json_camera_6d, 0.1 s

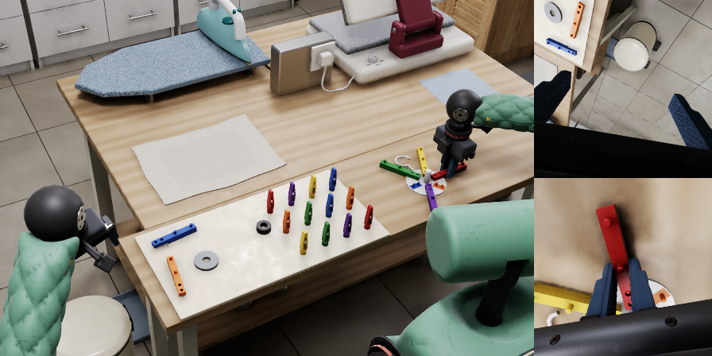R 490 -20 1890, -3 76 64, 49 57 -66, 15. L -323 144 1234, -2 43 90, -78 56 -29, 110. Base. Camera 1214, 3 -76 -65
{"right": {"position": [0.490, -0.020, 1.890], "rotation": [0.870, -0.294, 0.395, 0.492, 0.573, -0.655], "gripper": 0.015}, "left": {"position": [-0.323, 0.144, 1.234], "rotation": [0.630, 0.706, -0.323, -0.776, 0.561, -0.287], "gripper": 0.110}, "base": [0.000, 0.000, 0.000]}

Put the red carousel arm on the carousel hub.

{"right": {"position": [0.491, -0.021, 1.890], "rotation": [0.870, -0.294, 0.395, 0.491, 0.573, -0.656], "gripper": 0.026}, "left": {"position": [-0.323, 0.144, 1.234], "rotation": [0.630, 0.706, -0.323, -0.776, 0.561, -0.287], "gripper": 0.110}, "base": [0.000, 0.000, 0.000]}
